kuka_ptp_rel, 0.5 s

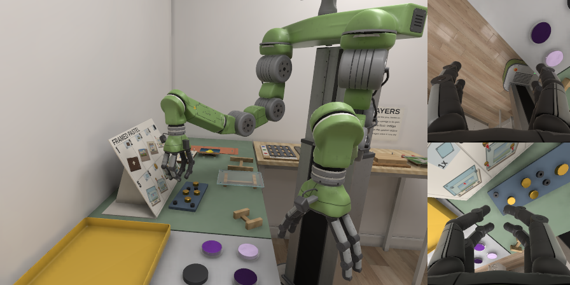R joints -9 2 59 53 119 154 -77, 531 -109 125, -4 6 -100, -92 -39 1, 23, tips 18 -22 146, 18 17 146, -18 17 146, -18 -17 146. L joints 31 -27 87 53 60 -148 130, 412 394 138, 0 0 -100, 17 -98 0, 126, tips 18 74 147, 18 -74 147, -18 -74 147, -18 74 147. Torso joints 720. Base. Camera 823 708 478, -44 -86 -26, -89 45 4

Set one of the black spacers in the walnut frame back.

R: PTP_REL {A1 -0.60, A2 2.90, A3 -11.07, A4 3.92, A5 7.74, A6 -9.44, A7 7.33}
R: GRIP(26.3)
R: SET_index({index_x 0.0, index_y 3.1, index_z 0.5})
R: SET_middle({middle_x 0.0, middle_y 3.3, middle_z 0.7})
R: SET_ring({ring_x 0.0, ring_y -3.1, ring_z 0.5})
L: PTP_REL {A1 0.05, A2 0.15, A3 -0.12, A4 -0.07, A5 -0.02, A6 0.05, A7 -0.08}
